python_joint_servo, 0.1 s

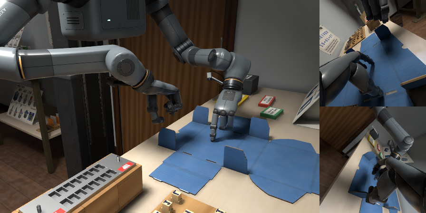R joints -12 56 -36 140 38 -44 -29, 365 -105 83, 30 6 -95, 23 96 13, 21, tips 17 20 107, 26 73 109, 6 44 75, -13 40 67. L joints 19 26 -39 101 55 -68 -40, 478 25 18, 0 0 -100, -14 99 0, 54, tips 16 1 124, 28 -95 126, 6 -45 64, -14 -43 56. Torso joints 718. Base. Camera 718 -705 376, -51 79 -34, 84 54 -1
right.servo_j([-0.212, 0.984, -0.625, 2.451, 0.667, -0.761, -0.499])
right.gripper.move(0.021)
right.move_thumb(0.017, 0.020, 0.107)
right.move_index(0.026, 0.073, 0.109)
right.move_middle(0.006, 0.044, 0.075)
right.move_ring(-0.013, 0.040, 0.067)
left.servo_j([0.327, 0.458, -0.681, 1.762, 0.969, -1.183, -0.689])
left.gripper.move(0.054)
left.move_thumb(0.016, 0.001, 0.124)
left.move_index(0.028, -0.095, 0.126)
left.move_middle(0.006, -0.045, 0.064)
left.move_ring(-0.014, -0.043, 0.056)
torso.move(0.718)
base.move(0.000, 0.000, 0.000)

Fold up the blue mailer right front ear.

right.servo_j([-0.399, 0.987, -0.599, 2.479, 0.423, -0.643, -0.545])
right.gripper.move(0.022)
right.move_thumb(0.017, 0.021, 0.107)
right.move_index(0.026, 0.072, 0.109)
left.servo_j([0.323, 0.454, -0.689, 1.735, 0.963, -1.169, -0.704])
left.gripper.move(0.039)
left.move_thumb(0.017, -0.008, 0.125)
left.move_index(0.028, -0.087, 0.127)
